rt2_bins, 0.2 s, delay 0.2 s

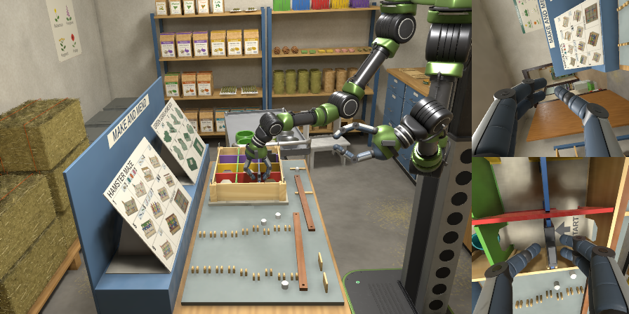R 668 12 977, -8 0 -100, -100 3 8, 29, tips 0 -24 145, 12 23 146, -12 23 146. L 478 510 1322, 99 -16 0, 5 33 -94, 12, tips 0 15 145, 12 -14 147, -12 -14 147. Base. Camera 734 1461 1710, 2 -91 -40, -100 0 -4

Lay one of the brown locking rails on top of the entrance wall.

0 117 134 143 128 128 128 194 128 128 128 128 128 128 128 128 128 128 128 128 128 128 128 230 128 128 128 128 128 128 128 128 128 128 128 128
